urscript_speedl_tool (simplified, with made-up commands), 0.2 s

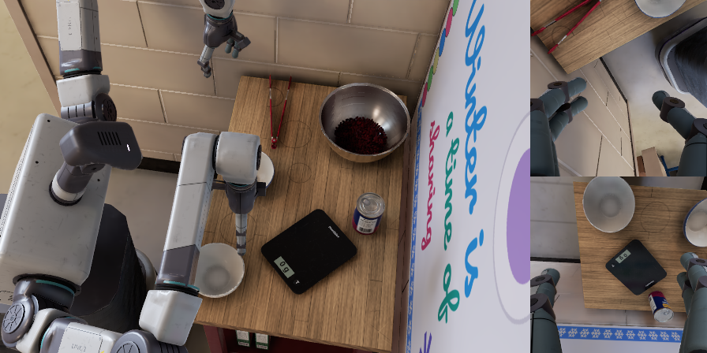R -51 1171 607, 0 100 0, 6 0 100, 126, tips 0 -75 146, 12 74 147, -12 74 147. L -117 1175 1038, -6 100 4, -63 -1 -77, 72, tips 0 46 146, 12 -42 147, -12 -42 147. Camera 1474, 0 86 52, 100 1 0

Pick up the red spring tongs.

right: speedl(in_tool([0.000, -0.090, 0.001, 0.00, 0.00, 0.00]), a=5)
right: rq_move(0)
right: set_thumb([0.000, 0.000, 0.000])
right: set_index([0.000, 0.000, 0.000])
right: set_middle([0.000, 0.000, 0.000])
left: speedl(in_tool([0.085, -0.122, 0.147, 0.05, -0.10, 0.66]), a=5)
left: rq_move(123)
left: set_thumb([0.000, -0.024, 0.004])
left: set_index([0.000, -0.008, -0.005])
left: set_middle([0.000, -0.008, -0.005])
